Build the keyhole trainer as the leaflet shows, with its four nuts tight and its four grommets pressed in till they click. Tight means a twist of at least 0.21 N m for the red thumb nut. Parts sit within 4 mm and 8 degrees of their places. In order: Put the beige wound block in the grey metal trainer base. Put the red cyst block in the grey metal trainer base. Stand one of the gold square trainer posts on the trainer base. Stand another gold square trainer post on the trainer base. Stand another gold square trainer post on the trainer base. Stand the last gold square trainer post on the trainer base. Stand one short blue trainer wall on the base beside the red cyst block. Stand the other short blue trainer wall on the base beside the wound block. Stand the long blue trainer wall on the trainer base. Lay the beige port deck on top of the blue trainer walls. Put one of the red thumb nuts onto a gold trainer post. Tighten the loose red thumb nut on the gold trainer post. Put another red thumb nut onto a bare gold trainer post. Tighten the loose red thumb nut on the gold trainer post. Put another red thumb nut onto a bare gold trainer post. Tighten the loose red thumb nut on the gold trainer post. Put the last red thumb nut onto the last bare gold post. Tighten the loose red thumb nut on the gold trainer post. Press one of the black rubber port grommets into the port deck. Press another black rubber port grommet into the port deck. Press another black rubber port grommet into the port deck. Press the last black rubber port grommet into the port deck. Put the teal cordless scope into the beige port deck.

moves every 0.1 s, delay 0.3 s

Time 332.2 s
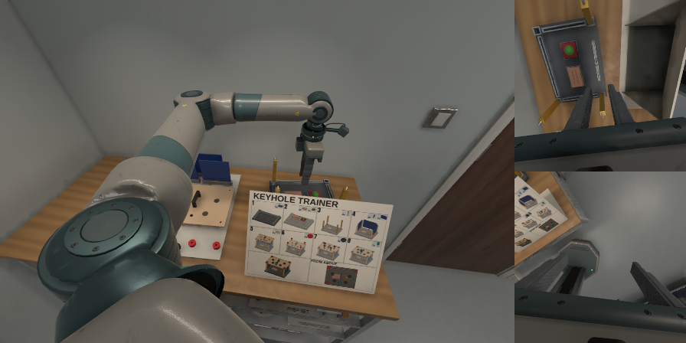C541 R616557259499600500567501426128e639504177 L542624385500600500498500400032e459559386 E547541

hold
hold
hold
hold
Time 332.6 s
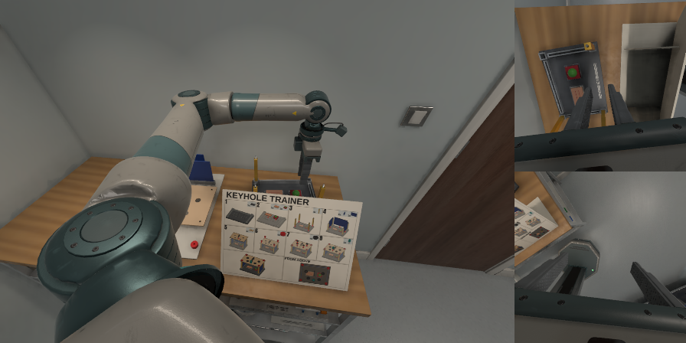C541 R615557259499600500567501426128e635504178 L540623385500600500498500400032e453559387 E547541

hold
hold
hold
hold
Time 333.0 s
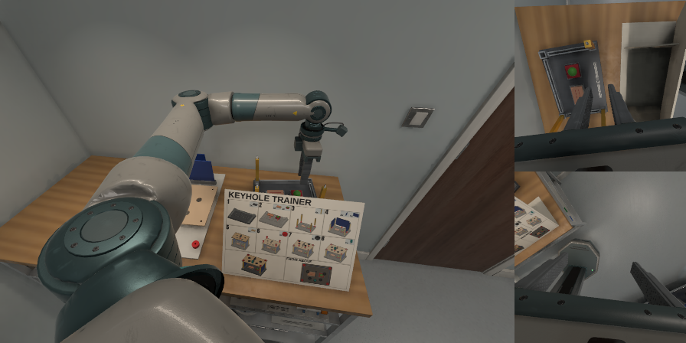C541 R616556259500600500567500426128e638504177 L542624385501600500498500400032e457560387 E547541

hold
hold
hold
hold
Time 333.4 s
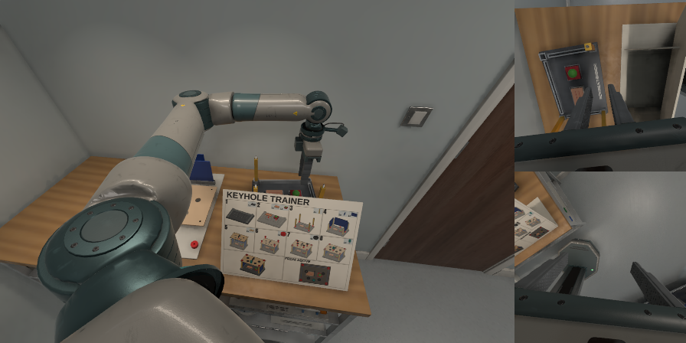C541 R616557259500600500567500426128e637504177 L542624385500600500498500400032e456559387 E547541

hold
L489499500500500500503
L476500501
L459500504
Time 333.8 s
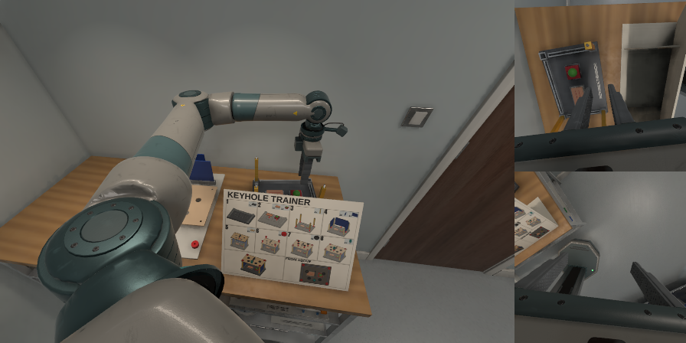C541 R616557259500600500567500426128e637504177 L542624385500600500498500400032e456559387 E547541

L445501505
L435502506500501500500
L429502507
L426502507
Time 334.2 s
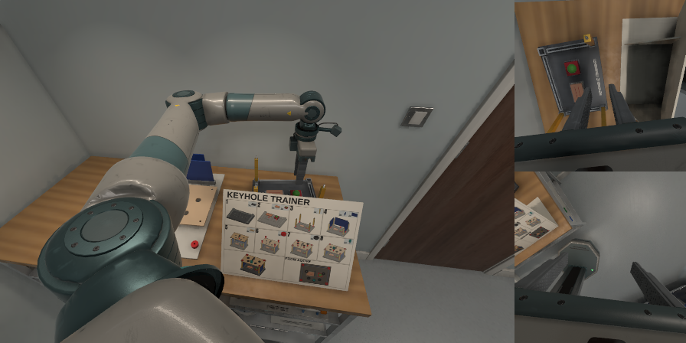C541 R616557259500600500567500426128e637504177 L534624386500600500498500400035e446559385 E547541

L425502507
L425502507500501500500
L424502507
L424502507500501501500
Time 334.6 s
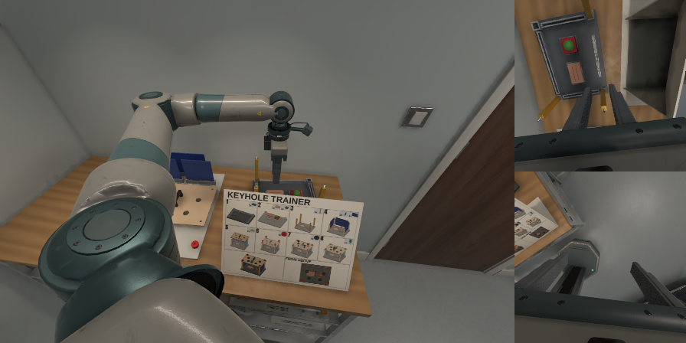C541 R616556259500600500567500426128e638504177 L512625389501600500497500400035e424558379 E547541

L424502507500501501500
L425502507500501501500
L425501507
L425502507500501500500
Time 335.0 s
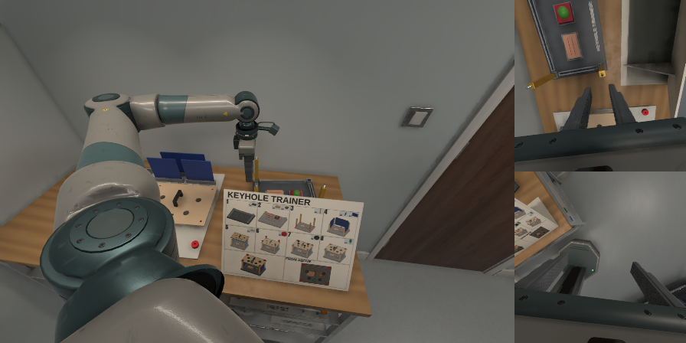C541 R616556259500600500567500426128e638504178 L488626392501600500496501400035e403555368 E547541

L424502507500501500500e456490457
L424502507e461492457
L425501507500501500500e465493458
L425502507500501501500e469493460
